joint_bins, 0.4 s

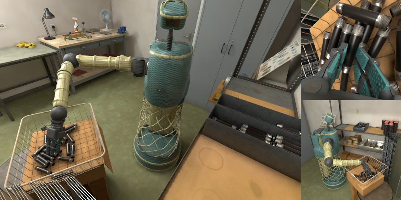R joints 102 76 61 107 65 48 134, 760 -526 788, 52 -3 -85, -85 2 -52, 25. Torso joints 571. Base. Camera 1150 143 1587, -79 -18 -58, -26 96 6

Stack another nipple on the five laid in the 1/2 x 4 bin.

128 128 128 128 128 128 128 0 128 128 128 128
